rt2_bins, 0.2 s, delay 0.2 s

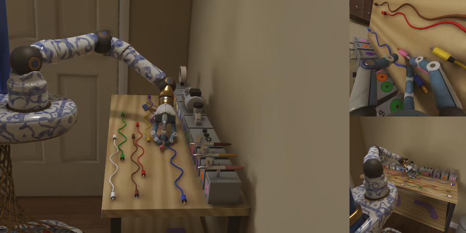R 560 -75 22, -9 -76 -65, 9 64 -76, 26, tips 0 -32 147, 11 6 147, -12 13 147. Base. Camera 404 -1501 660, 13 93 -35, 99 -11 6

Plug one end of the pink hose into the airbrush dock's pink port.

0 128 128 128 128 128 128 214 128 128 128 128 128 128 128 126 127 128 128 128
